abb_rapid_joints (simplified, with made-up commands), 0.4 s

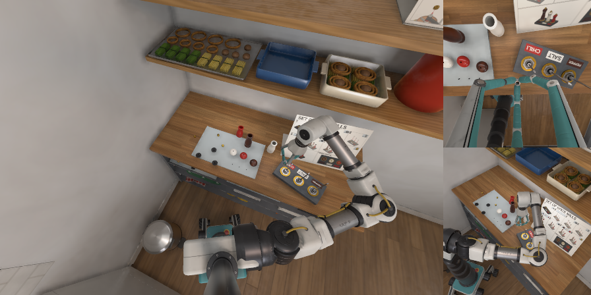R joints 70 82 -52 109 -87 107 -5, 400 -403 189, 0 1 -100, -86 -51 0, 8, tips 0 -9 199, 9 6 199, -10 6 199. Torso joints 362. Base. Camera 68 -17 1010, 48 -4 -87, -10 -100 -1
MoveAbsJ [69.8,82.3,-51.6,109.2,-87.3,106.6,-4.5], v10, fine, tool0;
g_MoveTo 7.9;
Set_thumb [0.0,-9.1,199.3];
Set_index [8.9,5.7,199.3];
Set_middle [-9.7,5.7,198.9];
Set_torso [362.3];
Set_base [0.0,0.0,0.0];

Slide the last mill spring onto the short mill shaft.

MoveAbsJ [68.5,87.8,-51.1,105.9,-86.8,105.4,-12.6], v150, fine, tool0;
g_MoveTo 0.0;
Set_thumb [0.0,-1.1,196.5];
Set_index [-1.4,-1.0,194.8];
Set_middle [0.1,0.5,195.0];
Set_base [-0.1,0.0,0.0];
